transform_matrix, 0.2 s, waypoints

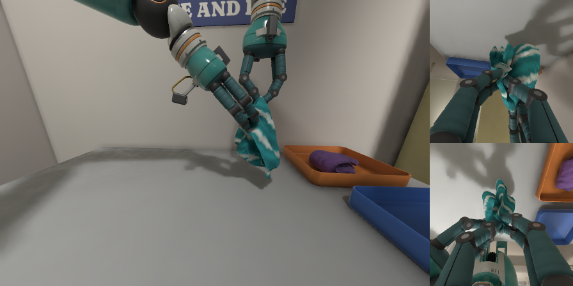R 536 -59 209, -15 0 -99, 10 -99 -1, 0, tips 0 -7 145, 12 6 146, -12 5 147. L 489 -25 167, 10 -66 -74, 99 17 -2, 0, tips 0 10 147, 12 -5 148, -12 -5 148. Base. Head 6 17. Camera 195 9 206, 95 10 -29, 10 -99 0
right matrix: 0.983 0.104 -0.150 0.536 0.105 -0.994 -0.003 -0.059 -0.150 -0.012 -0.989 0.209; gripper: 0.000; thumb: 0.000 -0.007 0.145; index: 0.012 0.006 0.146; middle: -0.012 0.005 0.147
left matrix: -0.134 0.986 0.098 0.489 0.731 0.166 -0.662 -0.025 -0.669 -0.017 -0.743 0.167; gripper: 0.000; thumb: 0.000 0.010 0.147; index: 0.012 -0.005 0.148; middle: -0.012 -0.005 0.148
base: 0.000 0.000 0.000
head: 0.102 0.298

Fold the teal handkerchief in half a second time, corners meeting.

right matrix: 0.980 -0.123 -0.155 0.534 -0.120 -0.992 0.030 -0.059 -0.158 -0.011 -0.987 0.206; thumb: 0.000 0.007 0.137; index: 0.012 -0.005 0.141; middle: -0.012 -0.008 0.141
left matrix: -0.137 0.986 0.094 0.490 0.768 0.166 -0.618 -0.017 -0.625 -0.013 -0.780 0.171; thumb: 0.000 -0.010 0.137; index: 0.012 0.008 0.141; middle: -0.012 0.011 0.140
